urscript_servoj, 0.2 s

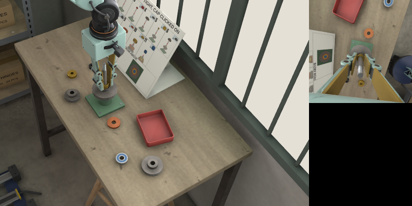R joints 18 46 93 0 41 -112, 833 -260 122, 0 0 -100, -100 -7 0, 26. Torso joints 161. Camera 309 -1225 1379, 39 49 -78, 84 -54 7
servoj([0.3116, 0.8085, 1.6162, -0.0036, 0.7161, -1.9523])
rq_move(217)
set_torso([0.161])

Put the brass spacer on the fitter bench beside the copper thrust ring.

rq_move(254)
